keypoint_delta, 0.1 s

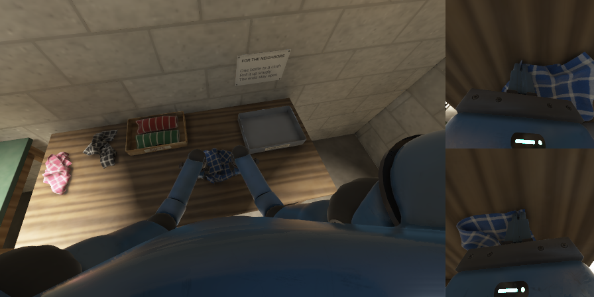R 77 913 353, 0 100 0, 21 0 -98, 3. L -110 913 335, 1 100 0, 17 0 98, 3. Base. Camera 927, 0 88 48, 100 0 0

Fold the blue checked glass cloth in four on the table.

R501488501499500505501500496 L497489499500500503500500494 B500500500
